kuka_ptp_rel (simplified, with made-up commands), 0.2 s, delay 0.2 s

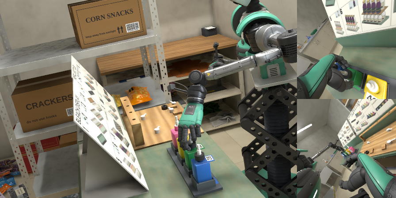R joints -27 12 -2 139 95 -79 14, 197 -6 183, -59 81 -1, 81 59 -1, 51, tips 15 14 124, 24 80 126, 6 80 125, -10 40 66, -21 39 60. L joints 79 111 -86 115 53 -70 85, 340 600 127, 0 -1 -100, -35 -94 1, 46, tips 15 -16 125, 23 -77 125, 7 -77 126, -9 -40 66, -21 -39 59. Torso joints 255. Base. Camera 200 1676 707, 22 -91 -34, -97 -17 -17

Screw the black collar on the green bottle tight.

R: GRIP(51.0)
L: PTP_REL {A1 -0.04, A2 -7.93, A3 1.92, A4 -10.14, A5 6.10, A6 -12.81, A7 17.27}
L: GRIP(46.1)
